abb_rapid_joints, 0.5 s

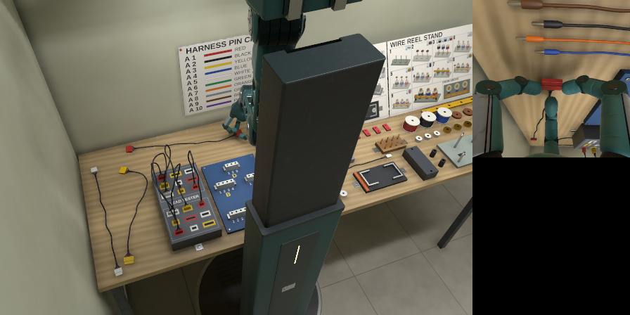R joints 16 -3 81 4 -44 -163, 402 -49 805, 1 26 -97, -87 48 12, 21, tips 0 -24 137, 22 13 137, -5 3 127. Torso joints 830. Base. Camera -630 386 1924, 61 -26 -75, -38 -93 2
MoveAbsJ [16.1,-2.5,81.3,4.0,-44.0,-163.4], vmax, fine, tool0;
g_MoveTo 20.6;
Set_thumb [0.0,-24.3,137.0];
Set_index [22.1,12.8,137.1];
Set_middle [-5.1,3.0,127.4];
Set_torso [829.6];
Set_base [0.0,0.0,0.0];

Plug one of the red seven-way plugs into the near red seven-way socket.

MoveAbsJ [16.0,-1.6,77.0,4.2,-40.5,-163.7], vmax, fine, tool0;
g_MoveTo 5.5;
Set_thumb [0.0,-11.2,128.8];
Set_index [9.1,-3.2,124.3];
Set_middle [-5.0,3.0,127.9];
